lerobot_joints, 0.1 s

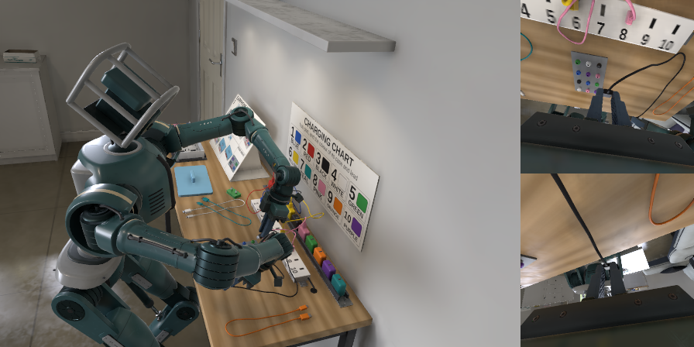R joints 96 28 -118 92 -47 90 52, 335 -129 61, -70 0 -72, 1 -100 0, 11. L joints 105 21 -111 86 -57 79 75, 439 52 121, -29 -11 -95, 32 -95 1, 16. Torso joints 304. Base. Camera 403 -983 910, 1 87 -49, 100 3 6
{"right_j1.pos": 95.9, "right_j2.pos": 27.7, "right_j3.pos": -118.3, "right_j4.pos": 91.6, "right_j5.pos": -47.4, "right_j6.pos": 89.7, "right_j7.pos": 51.7, "right_grip.pos": 10, "left_j1.pos": 104.7, "left_j2.pos": 20.6, "left_j3.pos": -110.9, "left_j4.pos": 85.8, "left_j5.pos": -56.8, "left_j6.pos": 79.0, "left_j7.pos": 75.5, "left_grip.pos": 14, "t1.pos": 303.8, "forward.pos": 0.0, "left.pos": 0.0, "turn_left.pos": 0.0}

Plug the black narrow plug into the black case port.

{"right_j1.pos": 105.1, "right_j2.pos": 29.6, "right_j3.pos": -115.2, "right_j4.pos": 102.0, "right_j5.pos": -49.2, "right_j6.pos": 91.2, "right_j7.pos": 54.6, "right_grip.pos": 0, "left_j1.pos": 112.8, "left_j2.pos": 22.1, "left_j3.pos": -109.3, "left_j4.pos": 92.3, "left_j5.pos": -58.7, "left_j6.pos": 82.0, "left_j7.pos": 71.6, "left_grip.pos": 0, "t1.pos": 306.1, "forward.pos": 0.0, "left.pos": 0.0, "turn_left.pos": 0.0}
